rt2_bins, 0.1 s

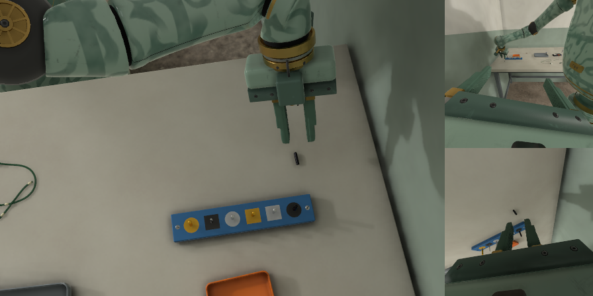R 477 -553 60, 3 -55 -83, 94 -27 21, 24. L 358 108 234, -7 -99 -8, -96 9 -26, 110. Camera 325 -744 658, 7 31 -95, 96 -27 -2

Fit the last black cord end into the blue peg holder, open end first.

0 129 128 125 124 142 136 199 128 128 128 128 128 128 0
